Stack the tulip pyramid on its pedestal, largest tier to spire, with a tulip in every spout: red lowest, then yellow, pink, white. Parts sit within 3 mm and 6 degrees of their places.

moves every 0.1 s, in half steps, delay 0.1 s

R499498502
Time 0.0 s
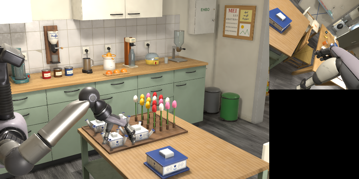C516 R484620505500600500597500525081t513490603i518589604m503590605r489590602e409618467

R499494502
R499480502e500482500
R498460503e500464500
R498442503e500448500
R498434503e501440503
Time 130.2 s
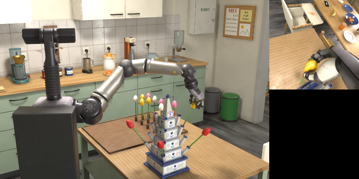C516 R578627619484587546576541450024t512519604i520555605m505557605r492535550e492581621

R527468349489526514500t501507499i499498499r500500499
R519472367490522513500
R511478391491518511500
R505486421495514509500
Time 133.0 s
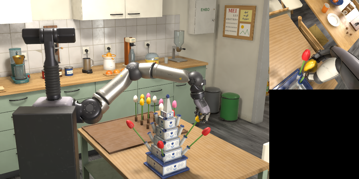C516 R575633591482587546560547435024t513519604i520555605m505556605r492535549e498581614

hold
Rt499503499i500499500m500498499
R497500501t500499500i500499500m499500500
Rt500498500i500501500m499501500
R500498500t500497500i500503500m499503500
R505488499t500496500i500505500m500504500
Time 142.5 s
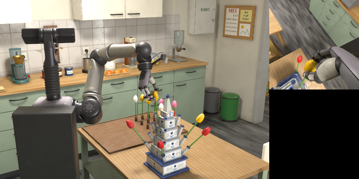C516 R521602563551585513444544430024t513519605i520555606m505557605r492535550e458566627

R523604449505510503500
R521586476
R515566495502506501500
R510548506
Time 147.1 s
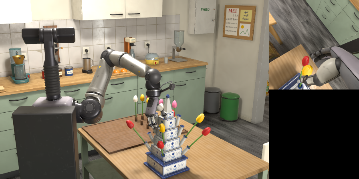C516 R527625560549586515439546436050t512508605i520570606m505570606r492534555e468567624

hold
R497498501
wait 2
B502501500
B510505500
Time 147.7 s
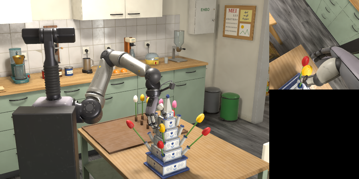C516 R527625560549586515439546435050t512508605i520570606m505570606r492534555e468567625

B520511500
B530516500
B538520500
B546524500
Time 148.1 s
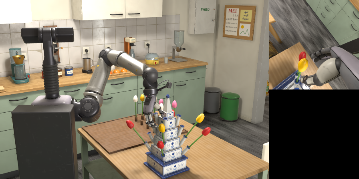C516 R522625569549586515439546436050t512508605i520570606m505570606r492534555e461567637

B552528500
B555530501
B557530501
B557530500
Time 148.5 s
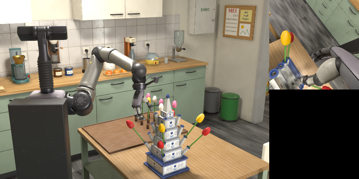C516 R509625593549586515439546435050t512508605i520570606m505570606r492534555e448567660

B554529500
B550527500
B544523500
B537519500
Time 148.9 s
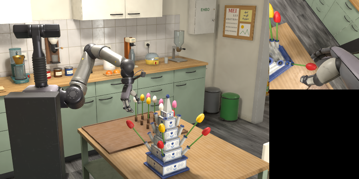C516 R496625616549586515439546435050t512508605i520570606m505570606r492534555e436567682

B528515501
B518510500
hold
hold
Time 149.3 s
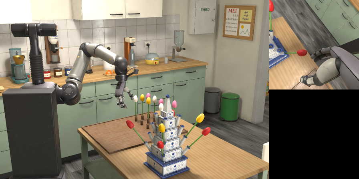C516 R490625627549586515439546435050t512508605i520570606m505570606r492534555e432567691

hold
hold
hold
hold
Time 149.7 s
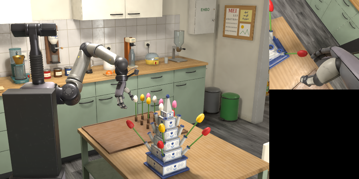C516 R491625626549586515439546435050t512508605i520570606m505570606r492534555e432567691

hold
hold
R502496508498498499500
R506494522498496499500
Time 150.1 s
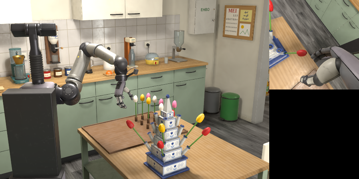C516 R491625626549586515439546435050t512508605i520570606m505570606r492534555e432567691

R518496555495490497500
R532500587491482495500
R545508617485474494500
R550516639482466492500
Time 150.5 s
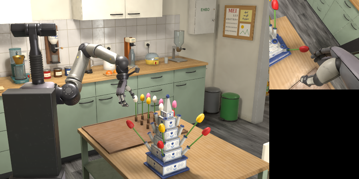C516 R494625633549586515443545431050t512508605i520570606m505570606r492534555e429569694

R550522651480460490500
R551526653479456492500
R548530654479452492500
R548534654479448492500
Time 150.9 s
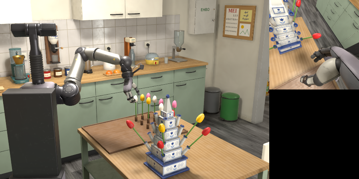C516 R502628656550585516461539417050t512508605i520570606m505570606r492534555e422577704

R545536655476444493500
R544536657475440495500
R542536657477436496500
R540538656476434497500e496548526
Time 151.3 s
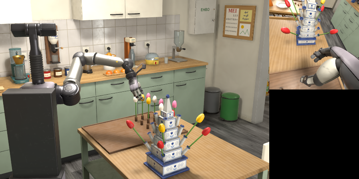C516 R511635685547586519494525403050t512508605i520570606m505570606r492534555e416587712

R538538655478434498500
R536538654477434500500
R534538655478436501500
R531538651479438504500
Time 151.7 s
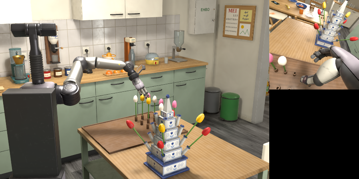C516 R518641711539589523530512405050t512508605i520570606m505570606r492534555e418595715

R527536642484442504500
R524534628486450504500
R516528602489460503500
R511522576492470502500
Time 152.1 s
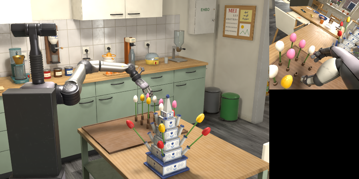C516 R522648734529592525557504418050t512508605i520570606m505570606r492534555e424601716

R506514545495480501500
R503508523497488501500
R499502509
hold
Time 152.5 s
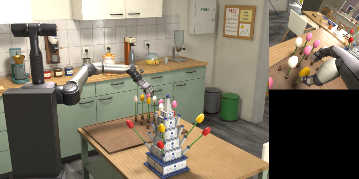C516 R523651742525594524566502425050t512508605i520570606m505570606r492534555e427603716

hold
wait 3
R499496495
hold
hold
